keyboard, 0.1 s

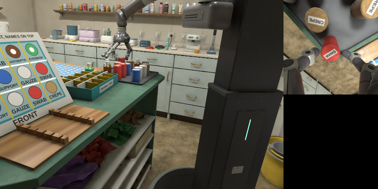R -133 218 1420, 0 100 0, -86 0 -51, 56, tips 0 -41 176, 30 125 157, 0 38 178, -30 125 157. Base. Camera 1109, 2 33 95, 100 -5 0

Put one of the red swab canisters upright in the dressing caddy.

> x2 thumb 0 4 0 middle 0 -4 0
